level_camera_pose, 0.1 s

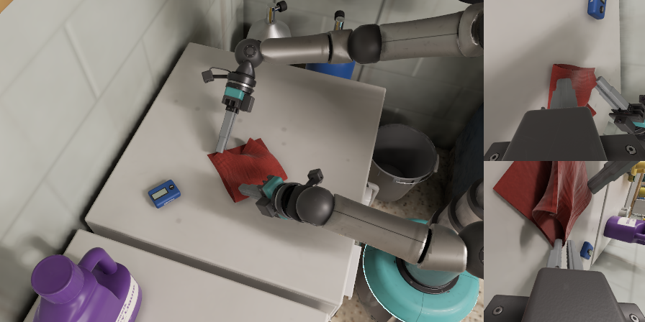R -54 810 559, -29 56 -77, -21 -83 -52, 7. L 2 811 446, -54 67 51, -48 -75 46, 0. Camera 1684, -1 84 54, 100 1 0
R487703390471556423479417448007 L501703362446567551452425546000

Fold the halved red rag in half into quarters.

R486702392469556423478417448013 L501703361446567551451426546000
